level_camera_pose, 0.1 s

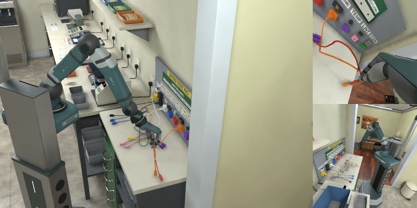R -9 1017 1352, 2 97 -23, 100 0 6, 0, tips 15 41 126, 17 55 127, 7 45 63. Base. Camera 2007, 0 50 87, 100 0 0
R498754588502597477600500506000t500500500i500500500m500500500 B500500500

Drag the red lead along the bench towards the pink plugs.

R493758594502597477600500510000t500512496i501486495m500500501
